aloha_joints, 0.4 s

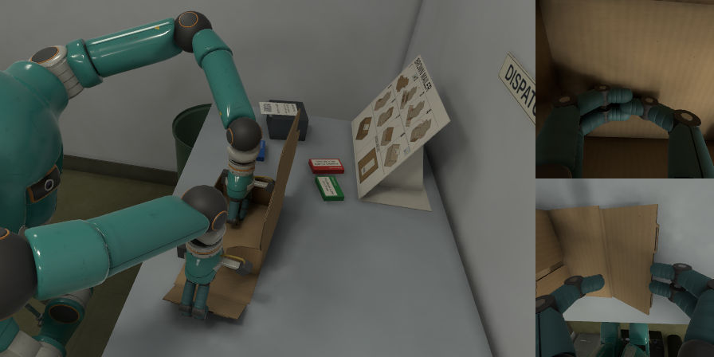R joints 135 75 -103 108 -70 67 -25, 510 -176 846, 2 16 -99, -17 -97 -16, 50, tips 0 -32 130, 12 36 132, -12 36 132. L joints 138 51 -113 94 -68 63 -38, 543 93 797, 1 -1 -100, -17 -99 1, 0, tips 0 4 125, 12 -1 126, -12 0 126. Torso joints 336. Base. Camera 579 -760 1537, 2 81 -58, 99 6 12
[2.412, 0.890, -1.969, 1.639, -1.183, 1.104, -0.664, 0.00, 0.000, 0.004, 0.125, 0.012, -0.001, 0.126, -0.012, 0.000, 0.126, 2.350, 1.311, -1.794, 1.887, -1.216, 1.168, -0.437, 0.40, 0.000, -0.032, 0.130, 0.012, 0.036, 0.132, -0.012, 0.036, 0.132, 0.336, 0.000, 0.000, 0.000]

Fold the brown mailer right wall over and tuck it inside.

[2.395, 0.879, -1.973, 1.632, -1.185, 1.091, -0.666, 0.00, 0.000, -0.005, 0.120, 0.012, 0.006, 0.124, -0.012, 0.007, 0.123, 2.303, 1.362, -1.695, 1.887, -1.103, 1.038, -0.513, 0.32, 0.000, -0.032, 0.130, 0.012, 0.026, 0.130, -0.012, 0.025, 0.130, 0.336, 0.000, 0.000, 0.000]
